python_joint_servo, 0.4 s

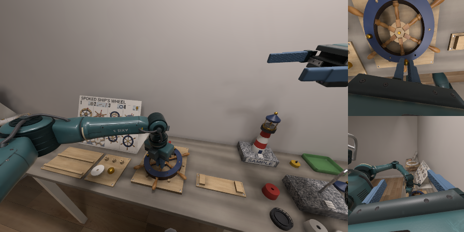R joints 50 47 13 107 -54 86 -25, 373 -246 486, 19 98 -7, 97 -18 13, 110. L joints 89 22 -97 96 -92 83 41, 444 48 87, 0 0 -100, -54 -84 0, 11. Torso joints 372. Base. Camera 119 -2 516, 86 -2 -51, -2 -100 0
right.servo_j([0.876, 0.814, 0.220, 1.876, -0.945, 1.501, -0.438])
right.gripper.move(0.110)
left.servo_j([1.554, 0.390, -1.689, 1.683, -1.599, 1.451, 0.724])
left.gripper.move(0.011)
torso.move(0.372)
base.move(0.000, 0.000, 0.000)

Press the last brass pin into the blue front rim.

left.servo_j([1.523, 0.309, -1.702, 1.653, -1.627, 1.430, 0.718])
left.gripper.move(0.000)
